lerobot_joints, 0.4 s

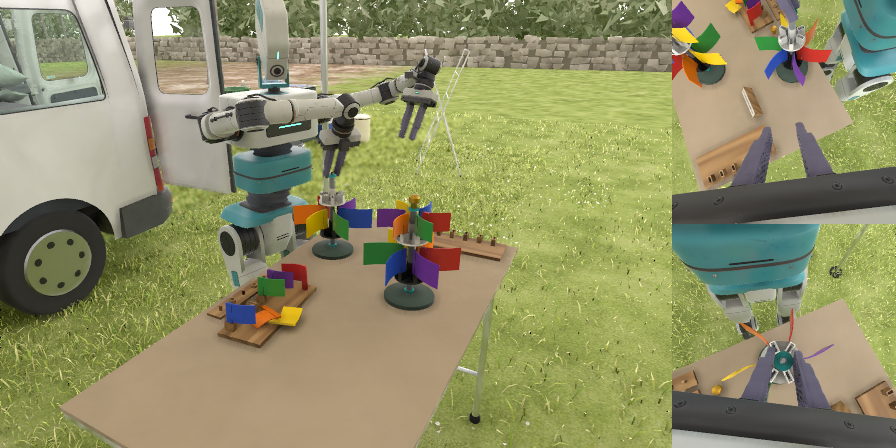R joints 105 14 -94 93 -50 86 -85, 323 26 1070, -40 13 -91, 31 95 0, 28. L joints 115 74 -89 94 -57 104 -63, 399 340 1159, -2 -42 -91, -100 5 1, 38. Torso joints 403. Base. Camera 1439 -1085 1527, -65 66 -38, 71 70 -1
{"right_j1.pos": 105.3, "right_j2.pos": 13.9, "right_j3.pos": -94.5, "right_j4.pos": 92.6, "right_j5.pos": -50.3, "right_j6.pos": 86.4, "right_j7.pos": -85.2, "right_grip.pos": 22, "left_j1.pos": 114.5, "left_j2.pos": 74.2, "left_j3.pos": -89.4, "left_j4.pos": 94.4, "left_j5.pos": -56.7, "left_j6.pos": 103.7, "left_j7.pos": -62.6, "left_grip.pos": 29, "t1.pos": 403.4, "forward.pos": 0.0, "left.pos": 0.0, "turn_left.pos": 0.0}

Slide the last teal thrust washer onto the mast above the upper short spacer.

{"right_j1.pos": 105.3, "right_j2.pos": 13.8, "right_j3.pos": -94.5, "right_j4.pos": 92.7, "right_j5.pos": -50.2, "right_j6.pos": 86.3, "right_j7.pos": -85.0, "right_grip.pos": 33, "left_j1.pos": 114.5, "left_j2.pos": 74.2, "left_j3.pos": -89.4, "left_j4.pos": 94.4, "left_j5.pos": -56.7, "left_j6.pos": 103.7, "left_j7.pos": -62.7, "left_grip.pos": 29, "t1.pos": 403.3, "forward.pos": -0.2, "left.pos": 0.0, "turn_left.pos": 0.0}
